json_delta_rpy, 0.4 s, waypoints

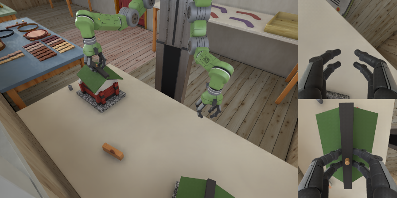R 461 -226 227, 0 1 -100, -96 29 0, 19, tips 18 -18 146, 18 18 146, -18 17 146, -18 -18 146. L 364 397 111, 0 0 -100, -49 87 0, 33, tips 19 25 146, 18 -24 147, -18 -25 147, -18 25 146. Base. Camera 993 434 756, -61 -37 -70, -52 86 0

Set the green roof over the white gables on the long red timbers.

{"right": {"position": {"x": -2.2, "y": -30.2, "z": -23.4}, "rotation": {"roll": -0.2, "pitch": 0.0, "yaw": 7.7}, "grip": 0.04, "thumb": {"thumb_x": 0.0, "thumb_y": 19.1, "thumb_z": -8.2}, "index": {"index_x": 0.0, "index_y": -26.5, "index_z": -12.6}, "middle": {"middle_x": 0.0, "middle_y": -28.1, "middle_z": -13.8}, "ring": {"ring_x": 0.0, "ring_y": 26.5, "ring_z": -12.6}}, "left": {"position": {"x": 0.0, "y": -0.1, "z": 0.0}, "thumb": {"thumb_x": 0.0, "thumb_y": 0.1, "thumb_z": 0.0}, "index": {"index_x": 0.0, "index_y": 0.4, "index_z": -0.1}, "middle": {"middle_x": 0.0, "middle_y": -0.1, "middle_z": -0.1}, "ring": {"ring_x": 0.0, "ring_y": -0.6, "ring_z": -0.1}}}
